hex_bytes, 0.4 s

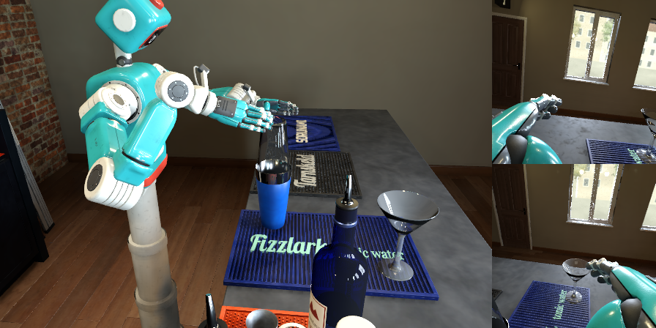R -5 230 709, 34 66 67, 92 -7 -40, 63, tips 10 -24 69, 14 87 70, 3 88 71, -8 88 68, -20 82 55. L 90 325 1027, 32 41 -86, -95 17 -27, 63, tips 10 24 69, 14 -87 70, 3 -88 71, -8 -88 68, -21 -83 54. Camera 595, -1 42 91, 100 2 0

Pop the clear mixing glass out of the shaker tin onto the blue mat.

98683CB709278437BB0008008008008008008008008008008008008008008008005569F5B24619A00758000800800800800800800800800800800800800800800800
